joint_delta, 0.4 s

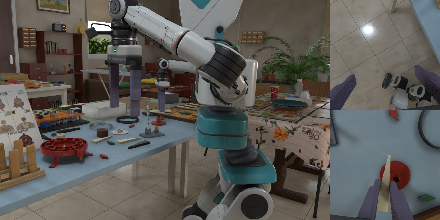R joints 84 97 -78 117 94 -95 -3, 321 -464 92, 0 0 -100, 39 -92 0, 21. L joints 144 74 -113 101 -69 116 -117, 360 420 271, 0 0 -100, 56 -83 0, 128. Torso joints 290. Base. Camera 201 1207 427, 6 -98 -20, -100 -6 3

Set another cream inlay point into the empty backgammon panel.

R525676471519507499552491 L501499500499500501500500 T499 B500500500
